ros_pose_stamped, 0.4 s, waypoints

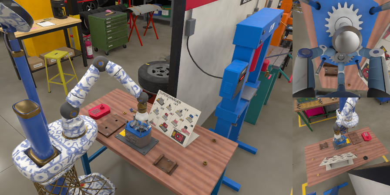R 385 -297 139, -2 2 -100, 90 -44 -3, 33, tips 0 -26 132, 20 12 131, -21 12 131. Base. Camera -464 -991 1124, 66 51 -55, 61 -79 0
pose: {position: {x: 0.3845, y: -0.2967, z: 0.1388}, orientation: {x: -0.849, y: -0.528, z: 0.005, w: 0.013}}
gripper: {position: 0.0328}
thumb: {thumb_x: 0.0000, thumb_y: -0.0256, thumb_z: 0.1316}
index: {index_x: 0.0205, index_y: 0.0118, index_z: 0.1313}
middle: {middle_x: -0.0209, middle_y: 0.0117, middle_z: 0.1312}
base: {forward: 0.0000, left: 0.0000, turn_left: 0.000}

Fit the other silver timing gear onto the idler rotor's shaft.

pose: {position: {x: 0.3845, y: -0.2967, z: 0.1431}, orientation: {x: -0.849, y: -0.528, z: 0.005, w: 0.013}}
gripper: {position: 0.0446}
thumb: {thumb_x: 0.0000, thumb_y: -0.0285, thumb_z: 0.1316}
index: {index_x: 0.0265, index_y: 0.0158, index_z: 0.1333}
middle: {middle_x: -0.0269, middle_y: 0.0157, middle_z: 0.1332}
base: {forward: 0.0000, left: 0.0002, turn_left: 0.000}
